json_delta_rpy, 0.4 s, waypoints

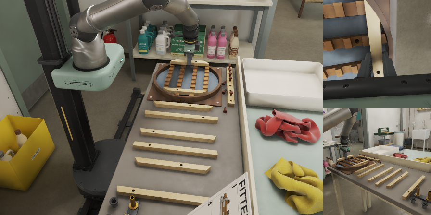R 464 221 57, 0 18 -98, 0 98 18, 20. Base. Camera 545 -972 703, -15 77 -62, 98 17 -2

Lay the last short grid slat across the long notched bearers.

{"arm": {"position": {"x": 0.7, "y": -0.7, "z": -7.5}, "rotation": {"roll": 0.3, "pitch": 0.0, "yaw": 0.1}, "grip": 0.00}}
